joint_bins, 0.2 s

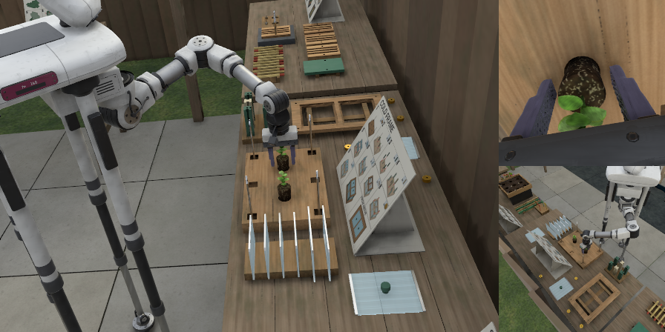R joints -16 101 102 107 84 75 38, 636 -284 67, 1 -1 -100, -80 61 -2, 58. Torso joints 613. Base. Camera -204 -1475 1058, 42 71 -56, 81 -57 -11

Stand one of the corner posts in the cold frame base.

126 132 123 129 123 132 129 133 128 128 128 128
